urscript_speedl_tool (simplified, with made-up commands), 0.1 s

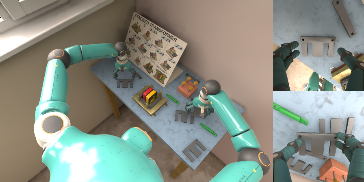R 275 851 399, -1 100 0, -98 -1 22, 79, tips 0 -48 145, 12 49 147, -12 48 147. L -121 861 659, -1 100 -1, 100 1 -9, 90, tips 0 54 146, 12 -53 147, -12 -53 147. Base. Camera 916, -5 84 54, 100 6 0

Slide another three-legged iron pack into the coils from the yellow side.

right: speedl(in_tool([-0.010, 0.158, -0.014, -0.03, 0.02, -0.89]), a=5)
right: rq_move(124)
right: set_thumb([0.000, 0.000, 0.000])
right: set_index([0.000, 0.000, 0.000])
right: set_middle([0.000, 0.000, 0.000])
left: speedl(in_tool([0.006, -0.009, -0.001, -0.01, -0.01, 0.08]), a=5)
left: rq_move(72)
left: set_thumb([0.000, 0.000, 0.000])
left: set_index([0.000, 0.000, 0.000])
left: set_middle([0.000, 0.000, 0.000])
set_base([0.000, 0.000, 0.00])
